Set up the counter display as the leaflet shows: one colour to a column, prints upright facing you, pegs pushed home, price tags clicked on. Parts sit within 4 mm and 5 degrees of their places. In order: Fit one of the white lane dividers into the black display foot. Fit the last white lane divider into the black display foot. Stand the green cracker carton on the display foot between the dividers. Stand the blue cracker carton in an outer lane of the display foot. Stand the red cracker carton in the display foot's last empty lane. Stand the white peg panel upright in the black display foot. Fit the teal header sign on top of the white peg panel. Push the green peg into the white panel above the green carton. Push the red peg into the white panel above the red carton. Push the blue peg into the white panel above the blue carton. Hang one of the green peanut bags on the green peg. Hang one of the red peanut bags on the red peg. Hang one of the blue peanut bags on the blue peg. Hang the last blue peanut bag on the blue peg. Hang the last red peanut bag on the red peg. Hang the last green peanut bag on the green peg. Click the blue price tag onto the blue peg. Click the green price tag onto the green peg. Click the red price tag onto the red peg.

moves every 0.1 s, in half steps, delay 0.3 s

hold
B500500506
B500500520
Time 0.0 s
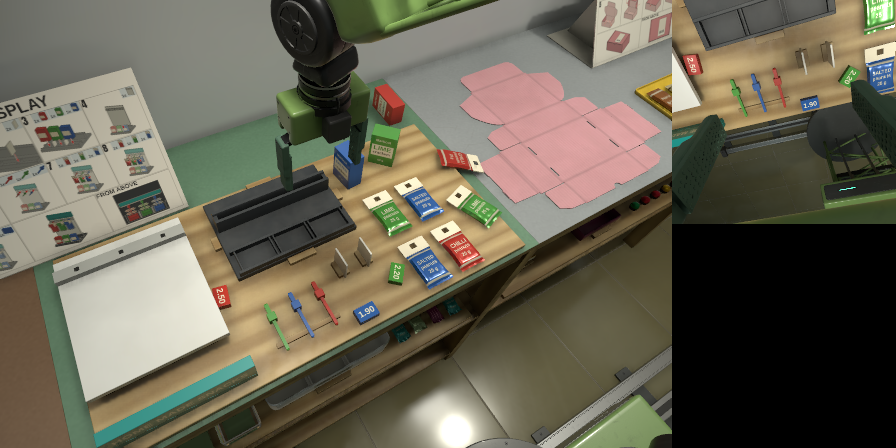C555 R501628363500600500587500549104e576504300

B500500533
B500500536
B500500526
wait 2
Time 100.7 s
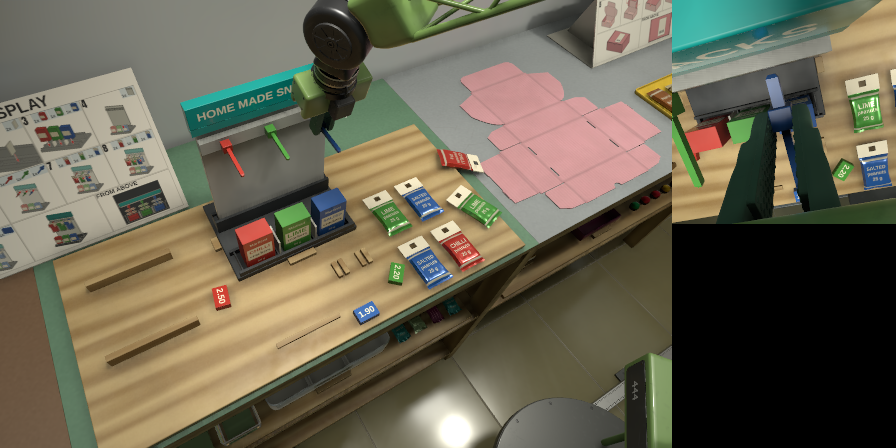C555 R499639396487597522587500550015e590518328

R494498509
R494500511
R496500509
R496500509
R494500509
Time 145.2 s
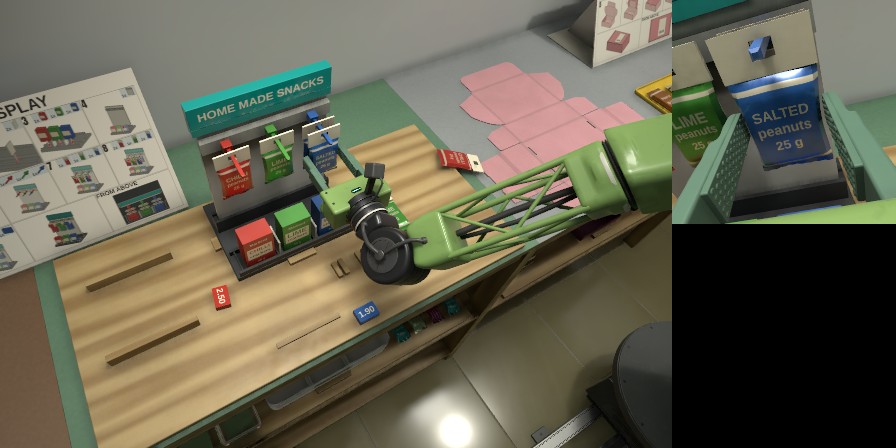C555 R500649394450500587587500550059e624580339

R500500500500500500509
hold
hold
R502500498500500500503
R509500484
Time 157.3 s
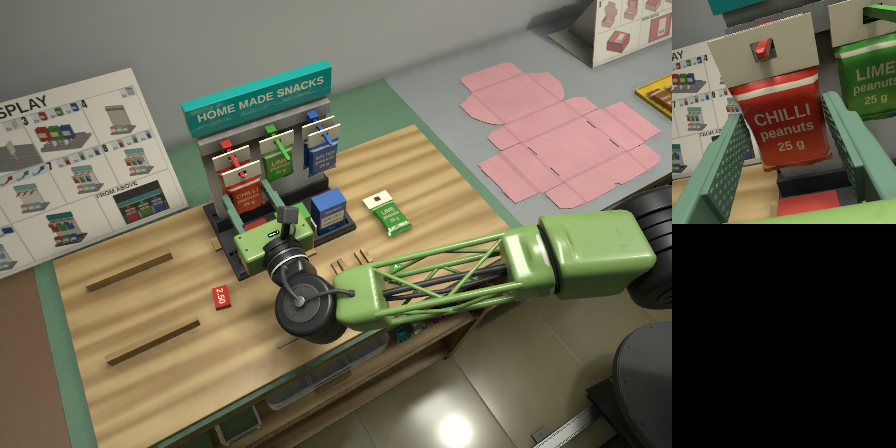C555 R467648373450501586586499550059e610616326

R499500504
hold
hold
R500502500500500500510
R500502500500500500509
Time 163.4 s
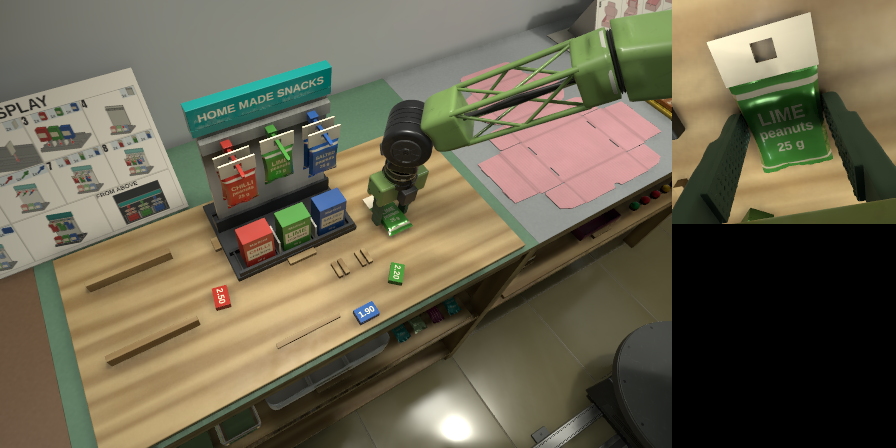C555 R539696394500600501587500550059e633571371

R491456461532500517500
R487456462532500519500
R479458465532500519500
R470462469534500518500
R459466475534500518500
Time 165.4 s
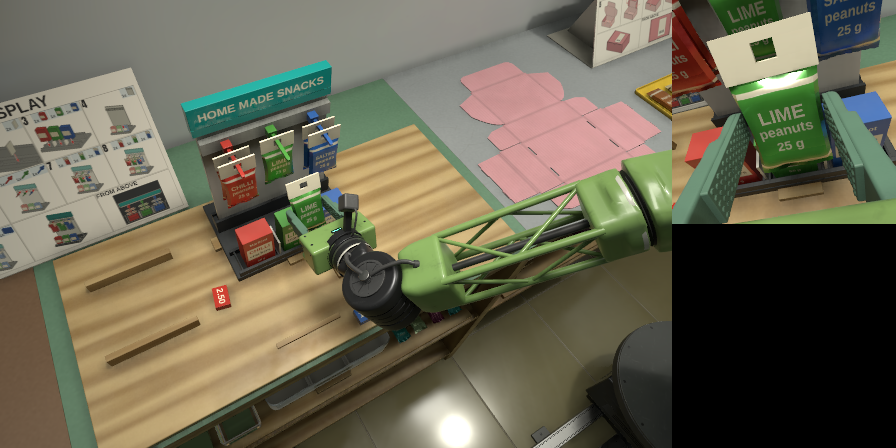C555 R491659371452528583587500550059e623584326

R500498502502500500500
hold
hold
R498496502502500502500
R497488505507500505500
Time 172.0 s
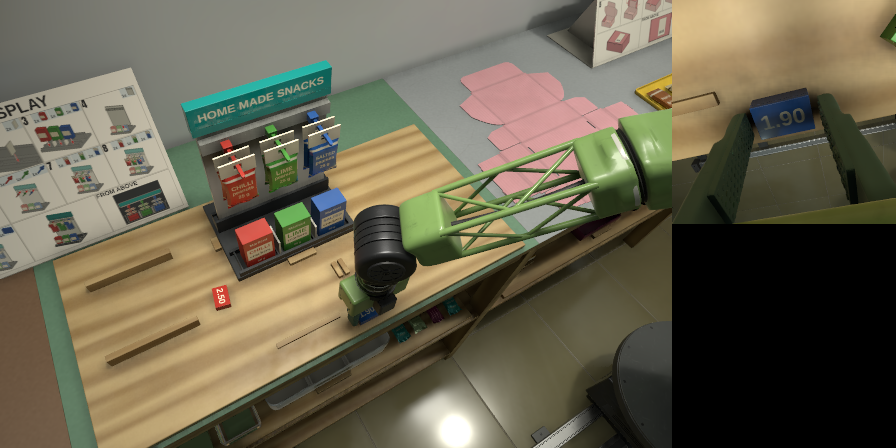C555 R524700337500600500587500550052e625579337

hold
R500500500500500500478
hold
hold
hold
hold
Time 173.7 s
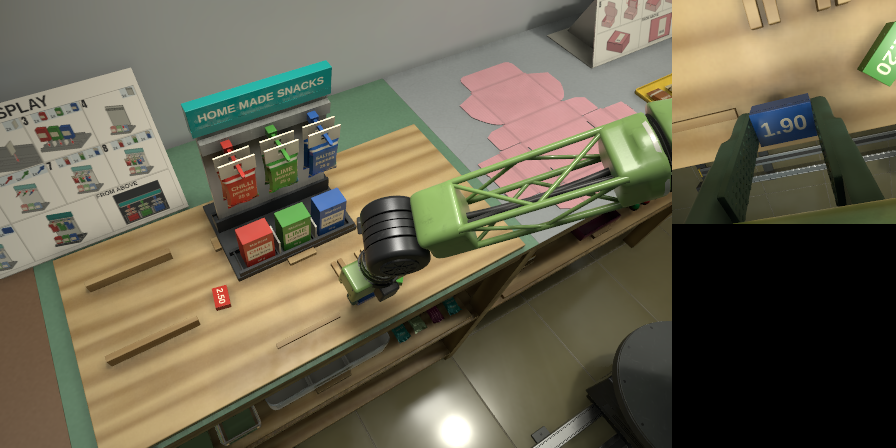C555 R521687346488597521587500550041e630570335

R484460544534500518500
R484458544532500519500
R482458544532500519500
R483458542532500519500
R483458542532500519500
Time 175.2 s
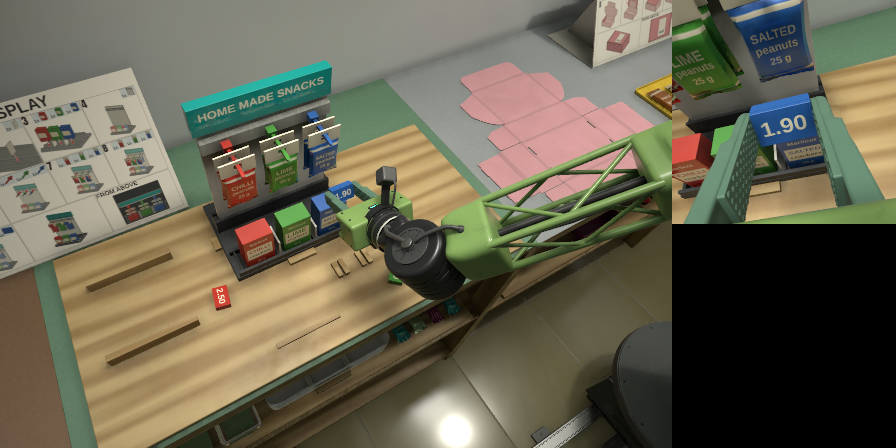C555 R508653380453533582587500550041e632567332

R498490509507500505500
hold
hold
hold
R500496502504500501500
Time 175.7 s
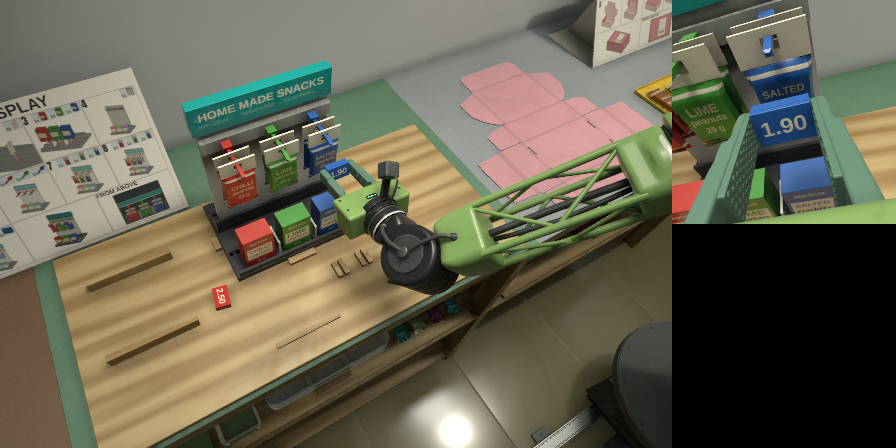C555 R506647384451518585587501550041e631569333

R500490502507500503500
R499480504513502506500
R499468504518502511500
R497466505523500512500
R497466507522500510500
R499476504516500509500
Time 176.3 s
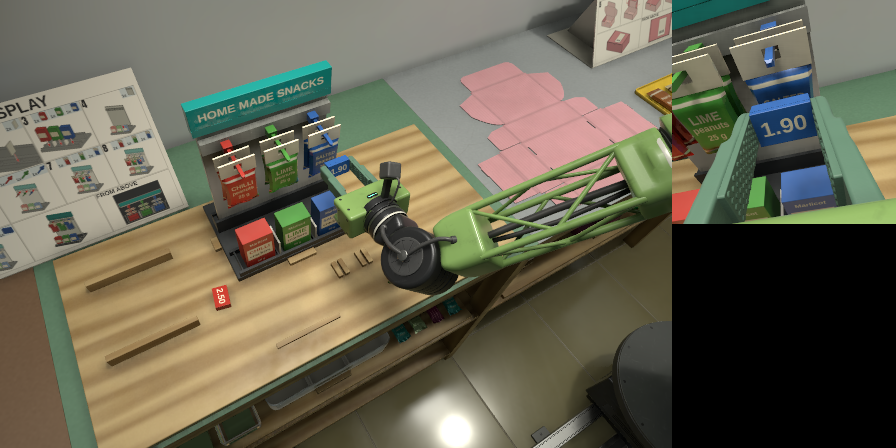C555 R506644385451510586587500550041e630570333

R500484502509500506500
R499490504
R495496507
R494498511
R493500516
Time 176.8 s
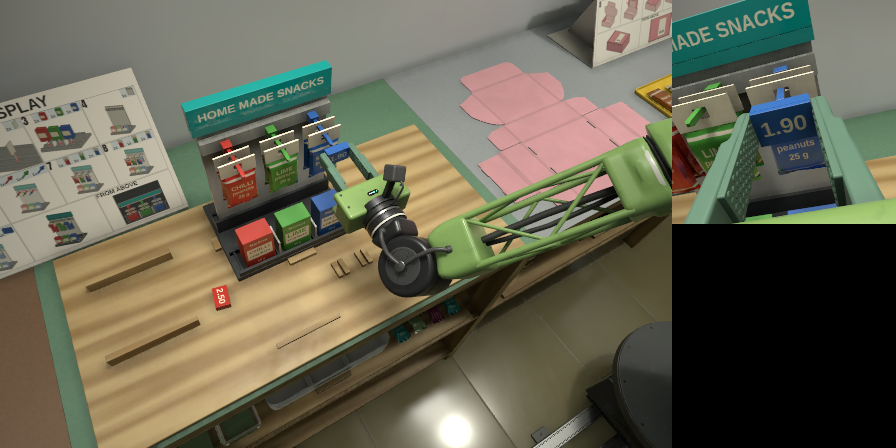C555 R505637386450494587587500550041e629572334

R491498518
R489498516502500500500
R490496514
R494498511500500500500
R497498505
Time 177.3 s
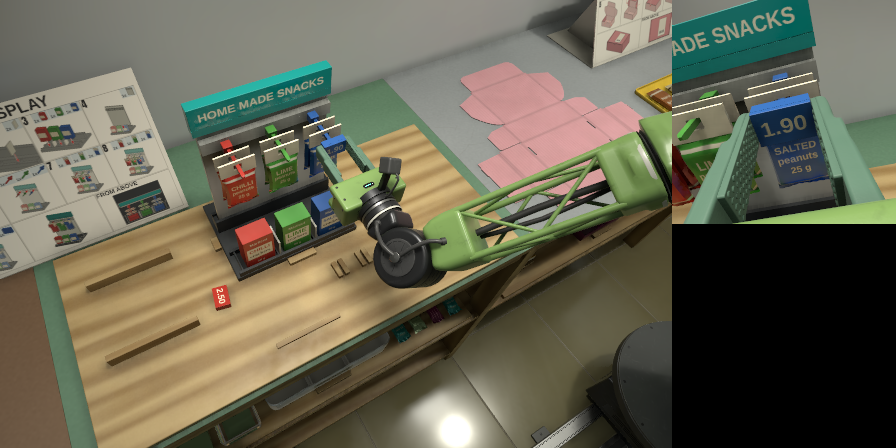C555 R503636390451494587587500549041e628573336

R498500502
hold
hold
hold
hold
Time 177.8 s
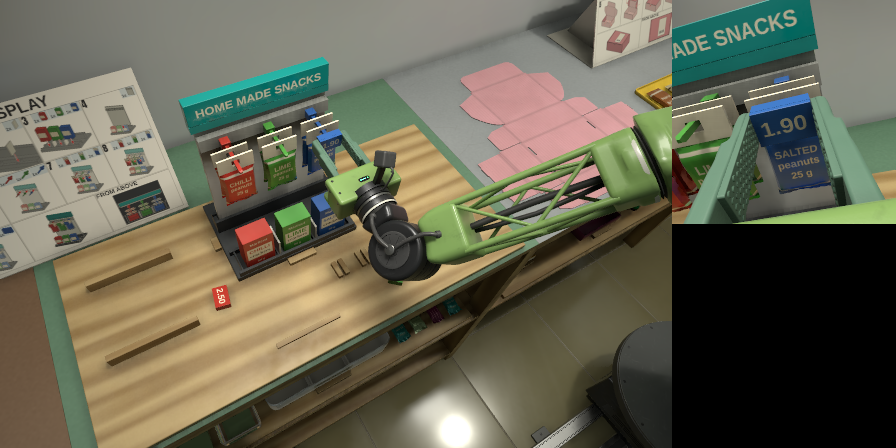C555 R502636391451494587587499549041e628574337

hold
hold
hold
hold
hold
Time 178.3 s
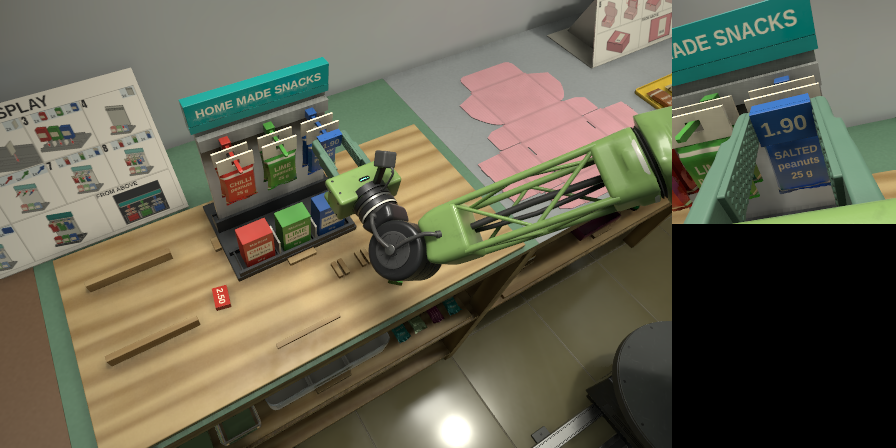C555 R502636391451494587587499550041e628574337

hold
hold
hold
R502500498
R503502495
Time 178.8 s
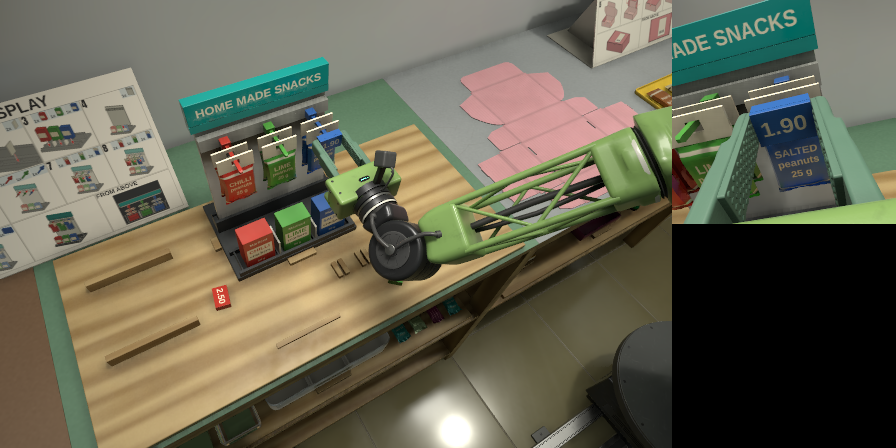C555 R502636391451494587587499550041e628574337

R503502493
R503502493
hold
R502500500500500500512
hold
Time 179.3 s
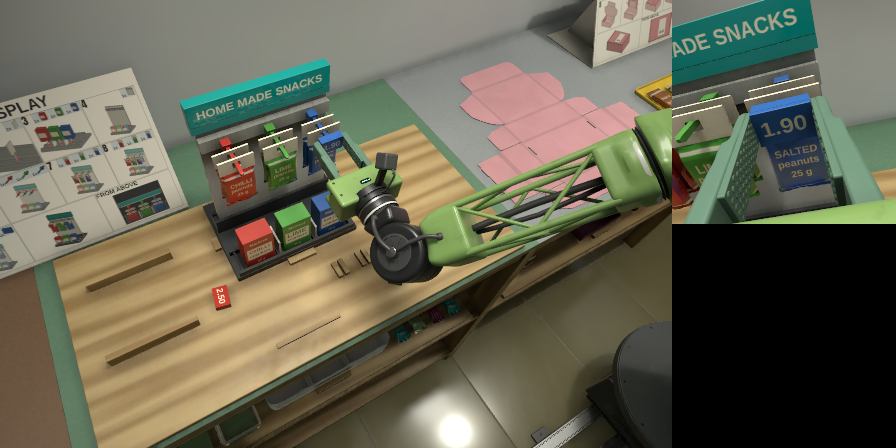C555 R503636390450493587587499550041e628573336

hold
hold
R501500496
R511500480
R522504463498502500500
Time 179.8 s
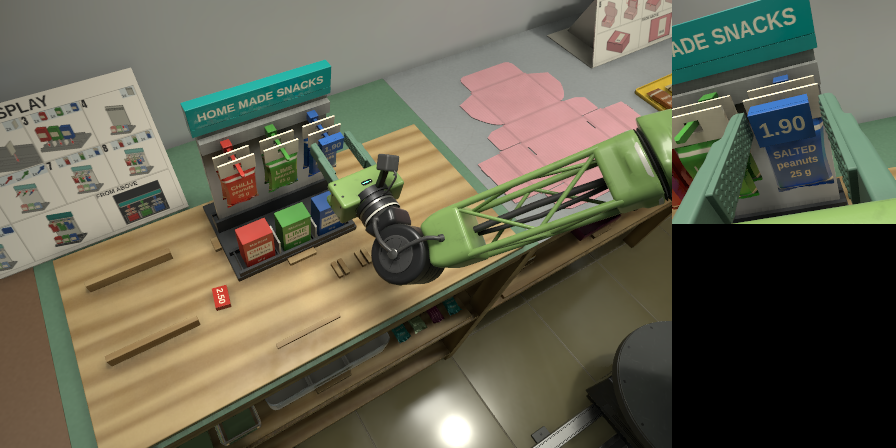C555 R503636390450494587587499550053e628573336

R528514462487506498500
R527528473475508496500
R527534479469510496500
R525540481464512494484
R523542483462512493500
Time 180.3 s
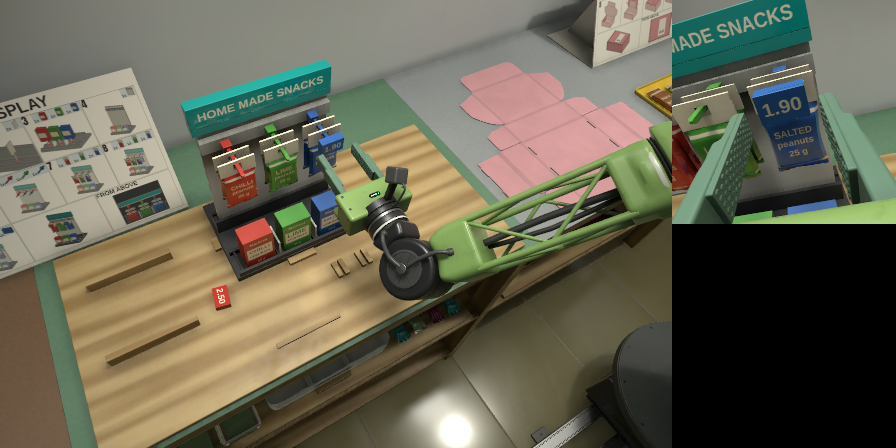C555 R508639383453500588588502547053e631569331

R525540483464512492500
R525538481464512494500
R523540482462512495500
R525540481462512495500
R525540479464512492500
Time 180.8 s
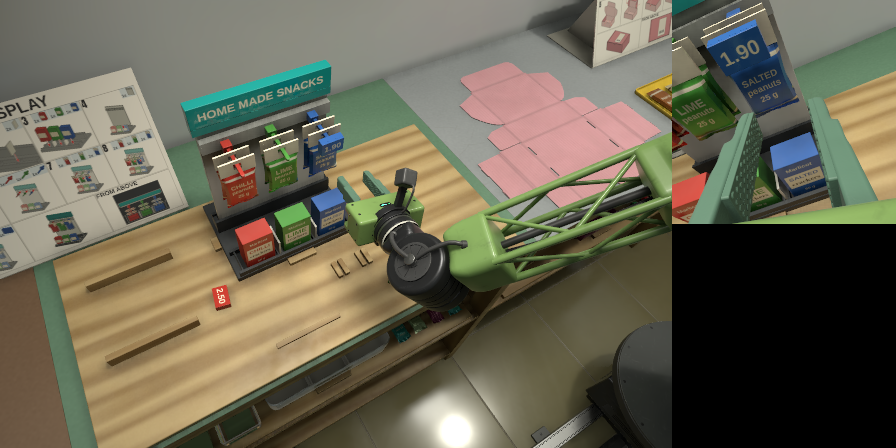C555 R515651377464534587593511534037e634565329

R524538477464512492500
R524538477464512494500
R524538477464512494500
R524538477462512493500
R526536475462512493500
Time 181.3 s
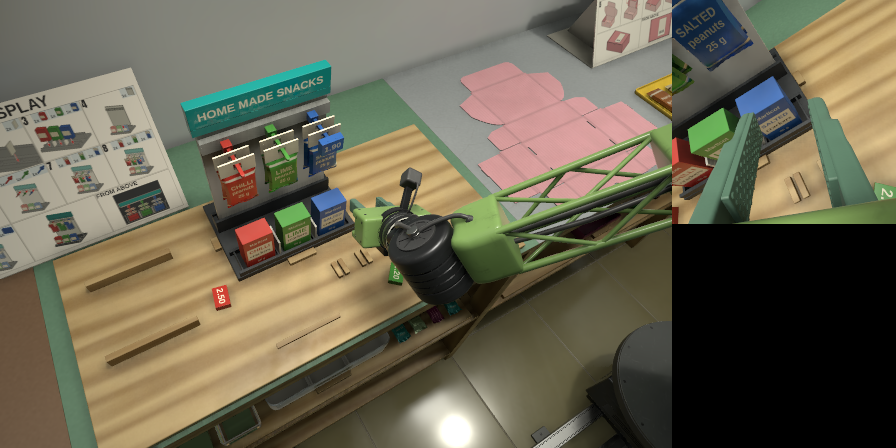C555 R521660372475561575597515520037e636562330

R526536475464512494500
R524536473464512494500
R524536475462512493500
R526536475462512493500
R526534473462512495500
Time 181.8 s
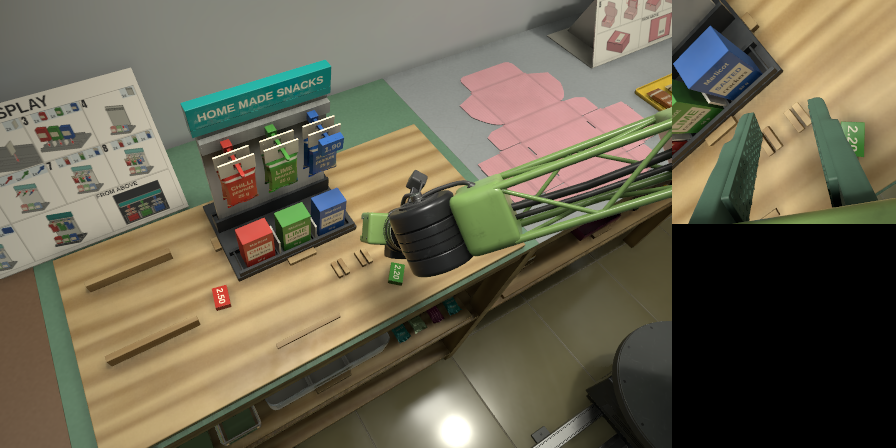C555 R528670365486584553599514504037e637560335

R523534471464512494500
R524532473464512494500
R524532473464510494500
R522528476466510494500
R517522483475508495500
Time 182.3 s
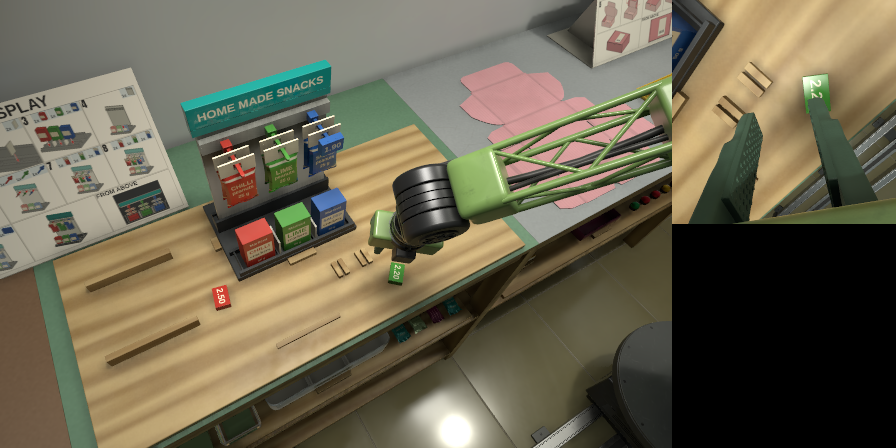C555 R535681357496598520599506488037e637560342

R510514488483504497500
R505506495
R502504500
hold
hold
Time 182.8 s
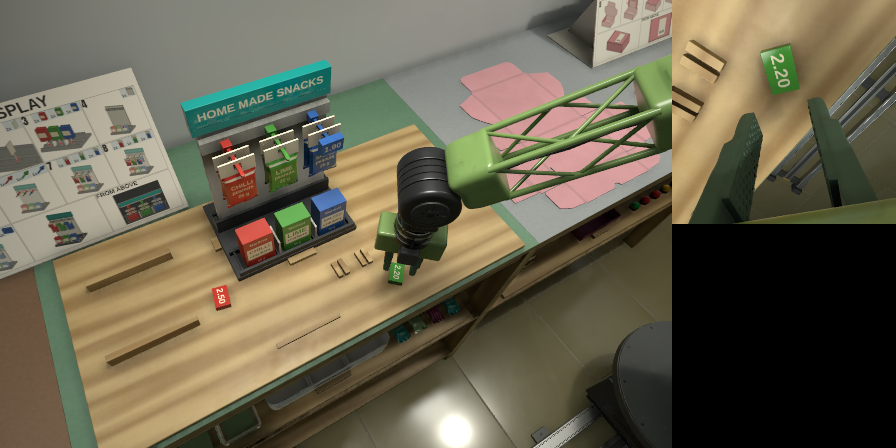C555 R539685353500600501598500481037e637561346

R501516508
R503532516
R504544520
R505546517
R505544513
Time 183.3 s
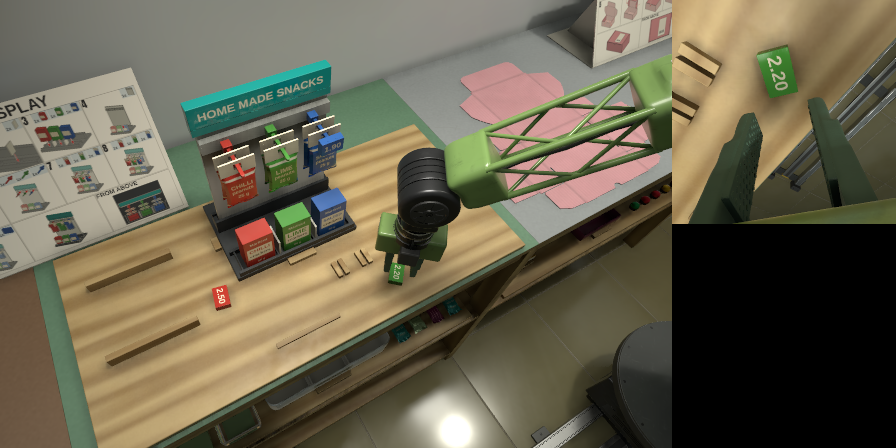C555 R539689354500600500598500481037e636562347

R502540510
R501528506
R501516504
R500506502
hold
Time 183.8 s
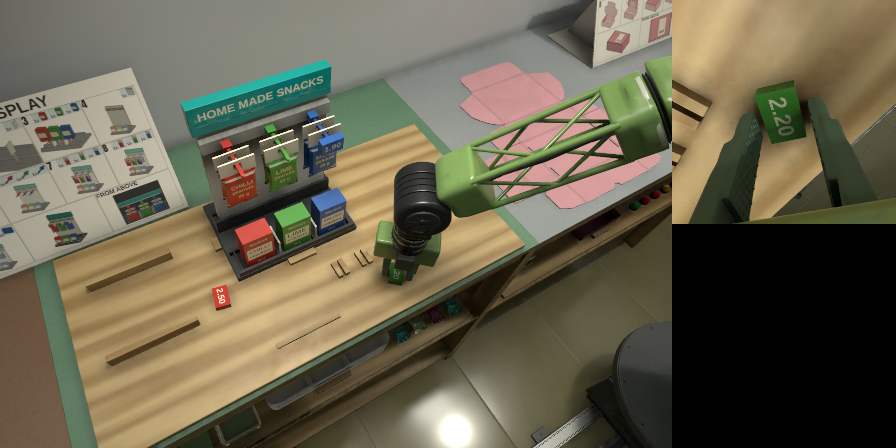C555 R540700358500600500598500481037e632567350

hold
hold
hold
R500500500500500498478
hold
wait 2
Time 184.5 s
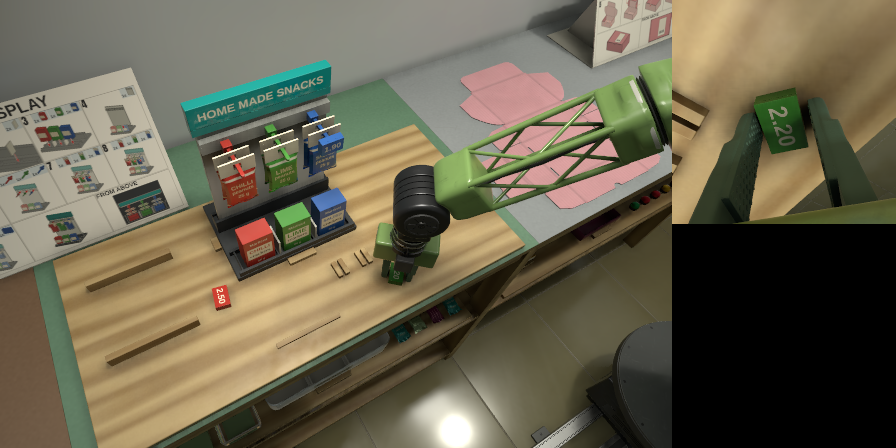C555 R540701358501600500598500481035e632568350

R500496500
R498476500
R496458503504496499500
R491458506511486494500
R483472509516478487500
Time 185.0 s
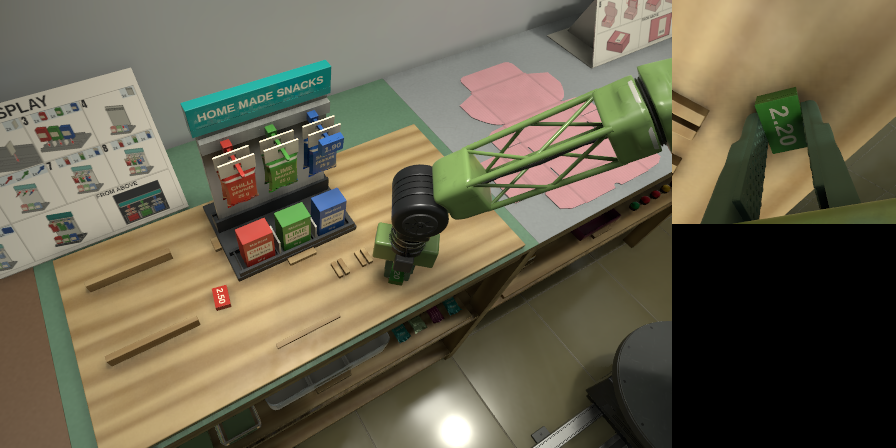C555 R540699358501600500598499481027e633567350

R480480512519474484500
R480478512522472486500
R478478512522472486500
R478480512522472486500
R478478512522472486500
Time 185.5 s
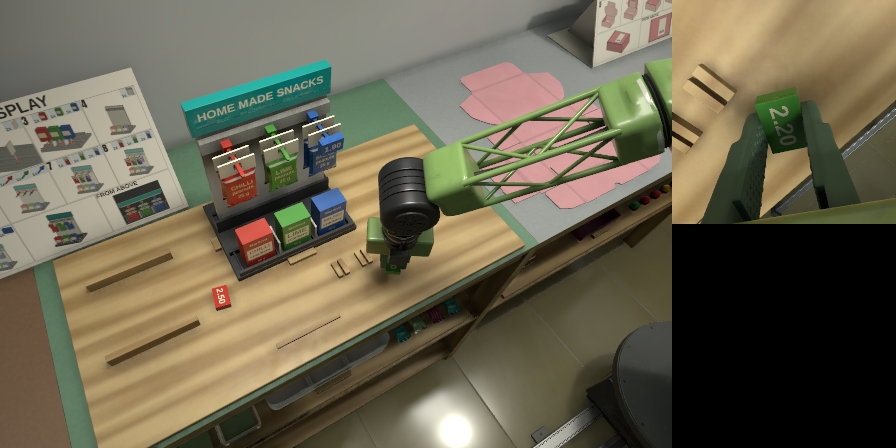C555 R536691360509599513600492498027e630570345

R478476512522474486500
R476480513521474484500
R476476513521472484500
R476476513522472486500
R474476513522472486500
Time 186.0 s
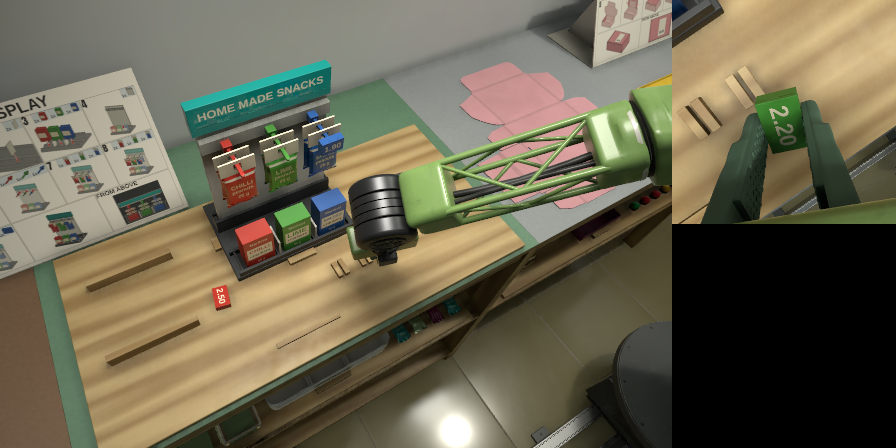C555 R530685364515592535595476521027e625579339

R474474511522472486500
R476476511522472486500
R474476511522472486500
R474474511522472486500
R474474511522472486500
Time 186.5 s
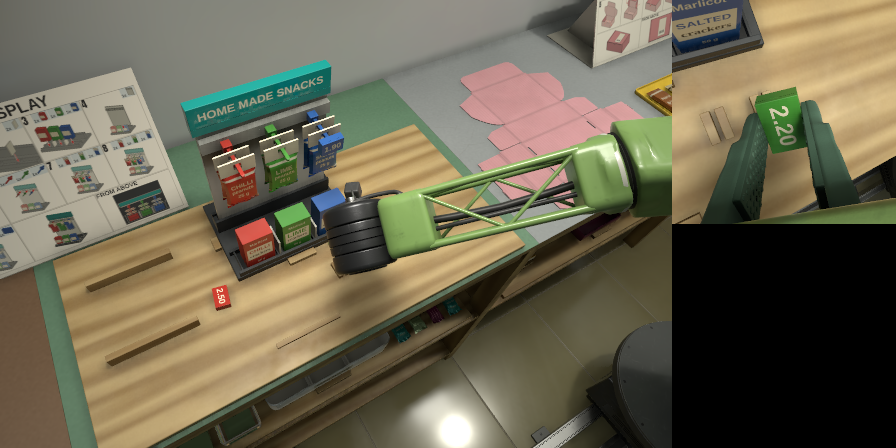C555 R523677367515581557582458538027e621586333

R472476511522472486500
R471476509522472486500
R471474509522474486500
R471472509522472486500
R469474510522472486500
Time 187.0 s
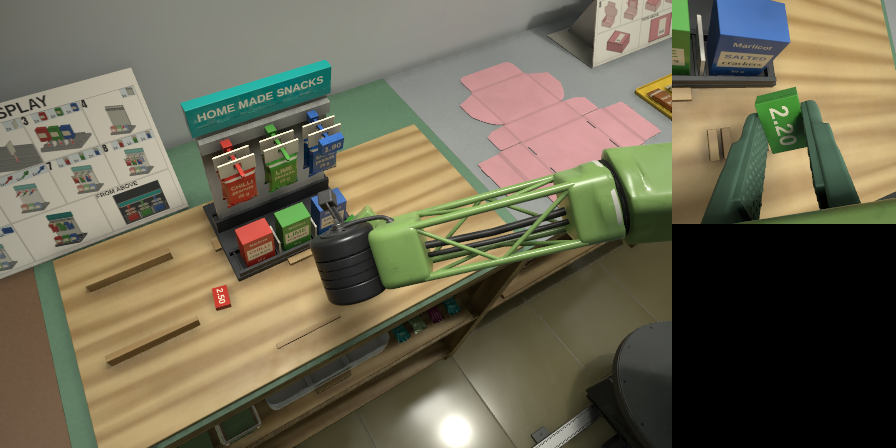C555 R515670370507564576561437548027e619590328

R471472507522472486500
R471474507522472486500
R470474505520472486500
R469474506520472486500
R469474506522472486500
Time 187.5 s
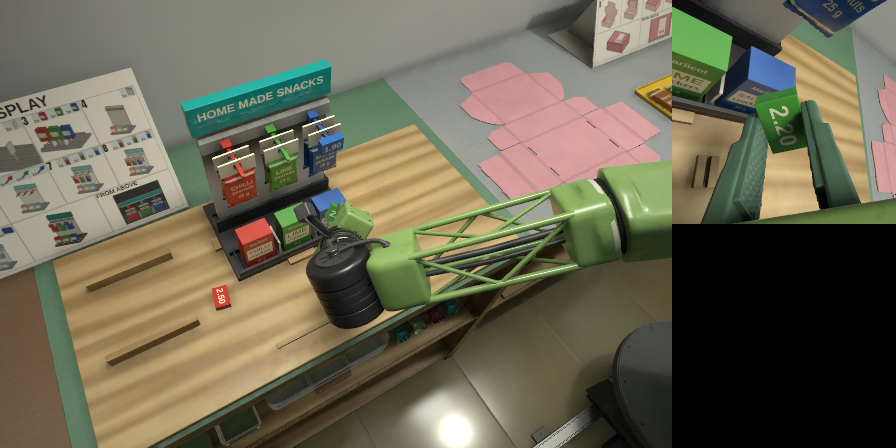C555 R508663372495549587541422547027e619591326

R469474506522472486500
R468474504520472486500
R468474504520472486500
R468476504522472486500
R468476504522472486500
